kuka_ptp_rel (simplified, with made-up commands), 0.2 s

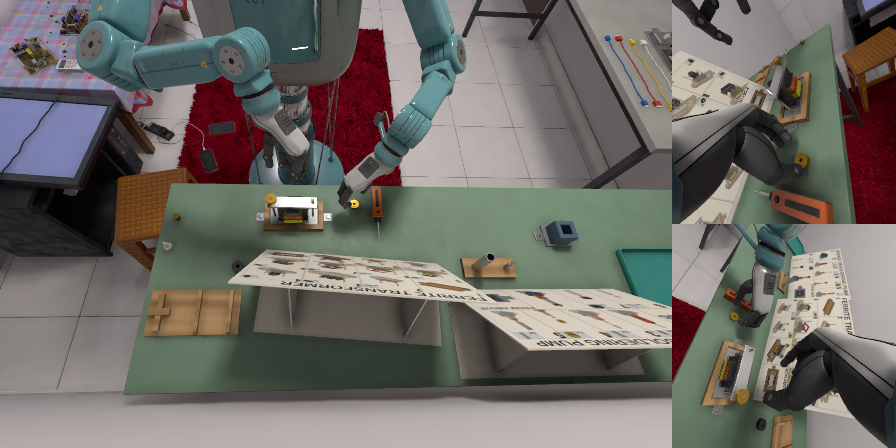R joints 69 13 -67 99 44 -84 10, 488 20 1003, 17 -25 -95, 52 84 -13, 28, tips 15 17 124, 15 77 126, 6 43 74. L joints 25 36 -29 102 56 -67 -25, 460 187 854, 0 0 -100, -59 81 0, 37, tips 15 -21 124, 23 -73 125, 6 -74 125. Torso joints 349. Base. Camera 868 86 1558, -42 6 -90, 3 100 6

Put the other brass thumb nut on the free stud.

R: PTP_REL {A1 -4.41, A2 4.60, A3 3.85, A4 -3.59, A5 9.00, A6 8.42, A7 -9.62}
R: GRIP(28.3)
L: PTP_REL {A1 -0.06, A2 0.07, A3 0.06, A4 0.02, A5 0.09, A6 0.04, A7 -0.07}
L: GRIP(37.6)
